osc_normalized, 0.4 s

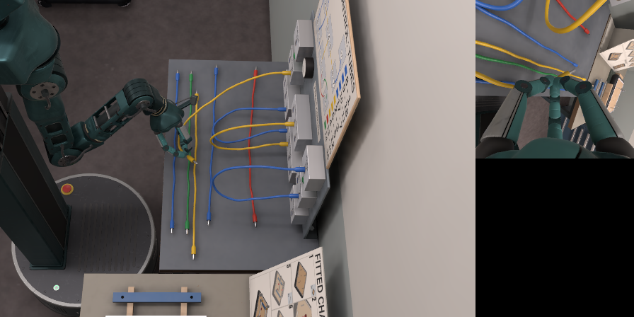R 389 16 915, 43 -50 -75, -18 -86 47, 0, tips 0 -9 153, 3 1 150, -8 5 153. Base. Camera 426 -769 2428, 7 45 -89, 100 -3 6

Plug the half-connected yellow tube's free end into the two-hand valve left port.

[-0.047, 0.391, 0.005, -0.136, -0.078, 0.295, 0.88, 0.000, 0.004, -0.003, 0.000, -0.002, 0.000, 0.003, 0.000, -0.003, 0.000, 0.000, 0.000]
